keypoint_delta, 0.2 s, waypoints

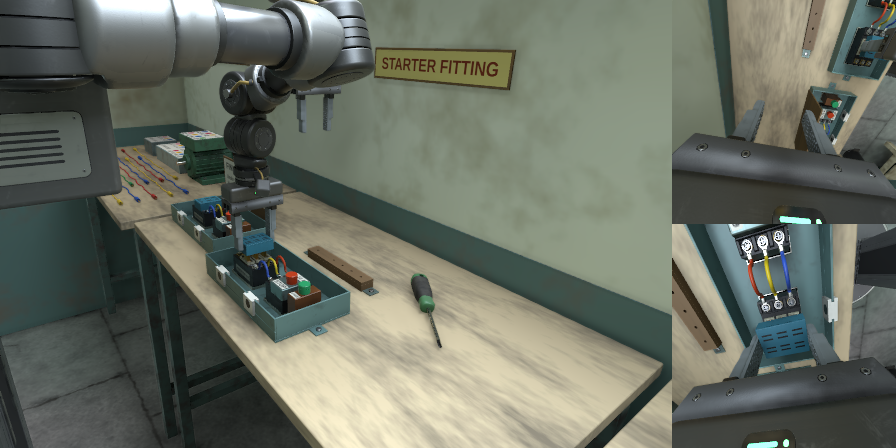R -157 366 835, 0 100 -1, -80 -1 -59, 59. L -45 170 1053, 0 100 0, -85 0 -53, 54. Camera 1272, 1 36 93, 100 -2 0

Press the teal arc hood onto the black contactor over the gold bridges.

R500508500492500494508500506 L500500500
